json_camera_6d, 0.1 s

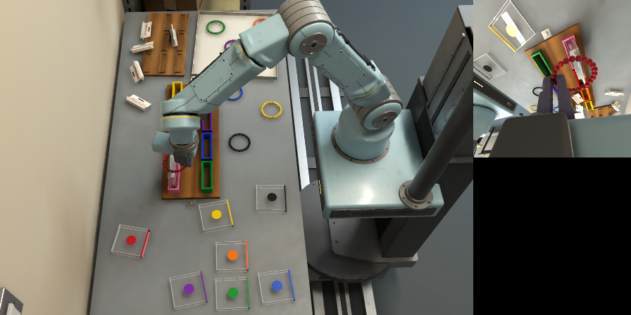R -124 11 1316, -1 53 85, -98 -17 10, 7. Base. Camera 1281, 0 -53 -85
{"arm": {"position": [-0.124, 0.011, 1.316], "rotation": [-0.194, 0.832, -0.521, -0.981, -0.167, 0.099], "gripper": 0.007}, "base": [0.000, 0.000, 0.000]}

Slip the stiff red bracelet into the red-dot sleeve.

{"arm": {"position": [-0.135, 0.062, 1.296], "rotation": [-0.185, 0.833, -0.521, -0.983, -0.160, 0.094], "gripper": 0.000}, "base": [0.000, 0.000, 0.000]}
